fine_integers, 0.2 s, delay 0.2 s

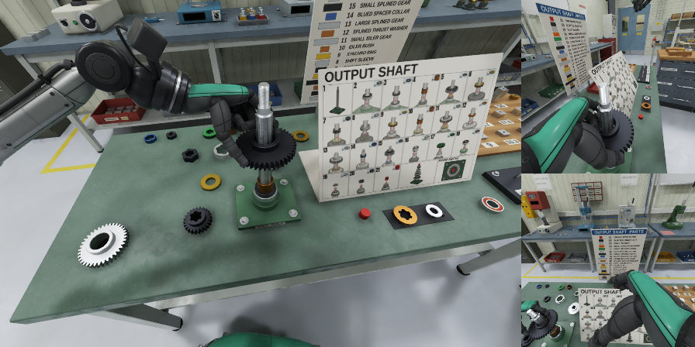R 503 -258 461, 0 61 -79, 100 0 0, 96, tips 15 -12 123, 21 106 124, 4 106 125, -13 107 122, -28 104 102. L 457 48 206, -24 -53 -82, -81 57 -12, 49, tips 16 -4 125, 14 -92 125, 7 -45 63, -10 -43 56, -22 -42 51. Base. Camera 193 10 431, 66 9 -75, 11 -99 -3
50276,-25832,46093,-18379,-18438,-6345,9600,1498,-1196,12309,2109,10565,12424,397,10618,12530,-1252,10668,12163,-2814,10436,10223,45682,4757,20609,11580,-23401,5212,4896,1572,-425,12458,1402,-9189,12530,658,-4453,6301,-1000,-4321,5621,-2199,-4220,5099,0,0,0

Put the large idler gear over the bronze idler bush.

50167,-25838,46097,-18381,-18443,-6349,9600,1493,-1193,12310,2113,10562,12425,393,10616,12531,-1256,10666,12164,-2816,10434,10224,45661,4816,14111,11582,-23432,5269,3372,1914,-4916,11473,1872,-4825,11843,656,-4455,6293,-1015,-4303,5590,-2164,-4223,5106,-3,9,0
